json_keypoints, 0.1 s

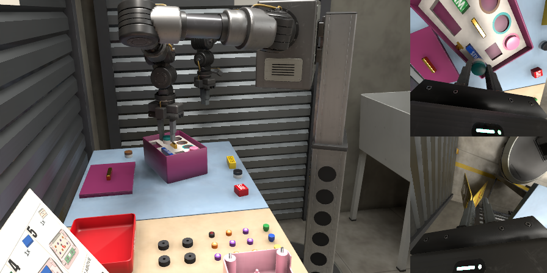R 461 -280 133, 0 0 -100, -84 54 0, 19. L 413 274 147, 1 0 -100, -100 7 -1, 31. Base. Camera -83 1327 553, 30 -89 -33, -95 -31 -2
{"right": {"points": [460.9, -279.7, 252.6, 477.4, -290.4, 132.7, 444.7, -269.4, 132.6]}, "left": {"points": [411.9, 274.1, 266.5, 387.2, 276.2, 146.4, 437.9, 272.6, 146.6]}, "base": [0.0, 0.0, 0.000]}

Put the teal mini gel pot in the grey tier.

{"right": {"points": [460.9, -280.3, 252.4, 477.5, -290.9, 132.4, 444.8, -269.9, 132.4]}, "left": {"points": [391.7, 224.0, 268.4, 369.8, 227.7, 148.4, 412.7, 220.9, 148.3]}}
